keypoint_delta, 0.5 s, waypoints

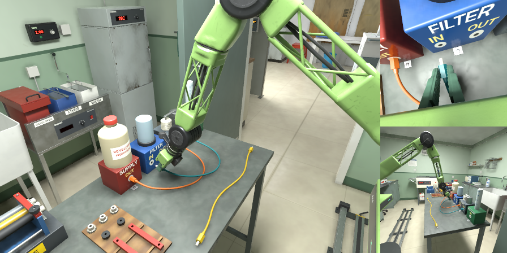R -133 622 760, -45 85 26, 57 5 82, 17. Base. Camera 662, -1 49 87, 100 2 0

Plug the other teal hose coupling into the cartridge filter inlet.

R498499503509501514490499487 B500500500
